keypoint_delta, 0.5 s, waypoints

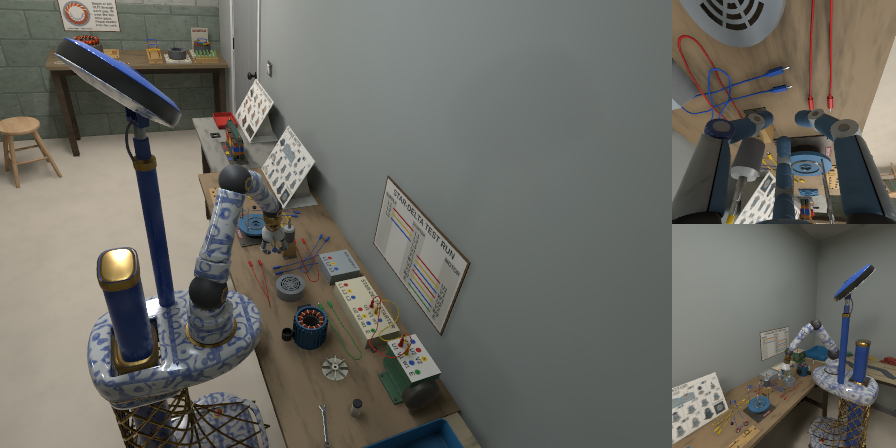R -122 1174 1389, 2 97 25, -94 -6 33, 30, tips 0 -23 147, 20 12 147, -20 11 147. Base. Camera 1302, 7 59 80, 99 -11 0

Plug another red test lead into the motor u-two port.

R452520555499505480489512414i501500500m499501500 B500500500
